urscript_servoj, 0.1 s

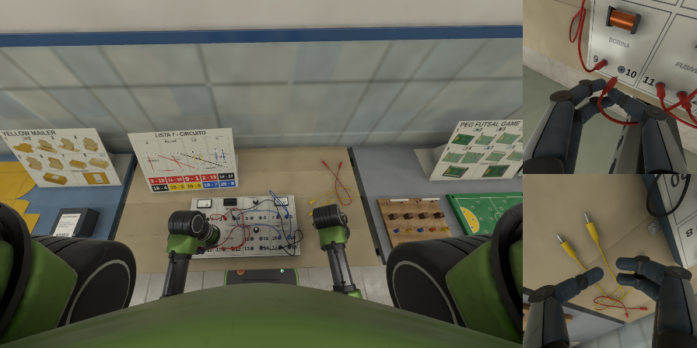R joints -6 -31 124 -32 -105 -53, 279 -261 75, 23 1 -97, 53 84 13, 15, tips 0 -17 130, 12 16 131, -12 15 130. L joints -4 -36 133 19 -99 112, 200 222 110, -22 34 -91, 17 -91 -38, 0, tips 0 6 142, 12 -13 147, -12 1 142. Torso joints 716. Base. Head 0 62. Camera 94 0 905, 47 0 -88, 0 -100 0
servoj([-0.0972, -0.5339, 2.1657, -0.5670, -1.8349, -0.9275]) # right
rq_move(225) # right
set_thumb([0.000, -0.017, 0.130]) # right
set_index([0.012, 0.016, 0.131]) # right
set_middle([-0.012, 0.015, 0.130]) # right
servoj([-0.0749, -0.6198, 2.3247, 0.3347, -1.7342, 1.9573]) # left
rq_move(255) # left
set_thumb([0.000, 0.006, 0.142]) # left
set_index([0.012, -0.013, 0.147]) # left
set_middle([-0.012, 0.001, 0.142]) # left
set_torso([0.716])
set_base([0.000, 0.000, 0.0000])
set_head([-0.0003, 1.0821])

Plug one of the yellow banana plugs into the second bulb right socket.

servoj([-0.1119, -0.4859, 2.0453, -0.6407, -1.8394, -1.1760]) # right
set_middle([-0.012, 0.015, 0.131]) # right
set_thumb([0.000, -0.016, 0.129]) # left
set_index([0.012, 0.011, 0.135]) # left
set_middle([-0.012, 0.011, 0.136]) # left
set_base([0.000, 0.000, 0.0003])
